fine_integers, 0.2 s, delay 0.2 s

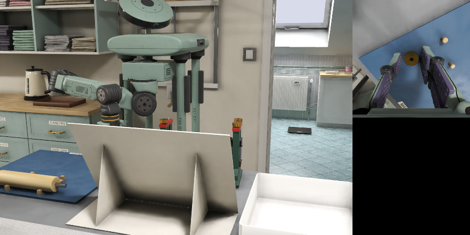R 600 42 890, 0 0 -100, 91 -41 0, 36. Base. Camera 1814 731 1358, -92 -33 -22, -34 94 -1
59995,4150,88999,-26395,-17007,1,3576,0,0,0

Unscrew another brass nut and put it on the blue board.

59996,4669,92768,-27303,-15486,-4,3976,-4,-16,1
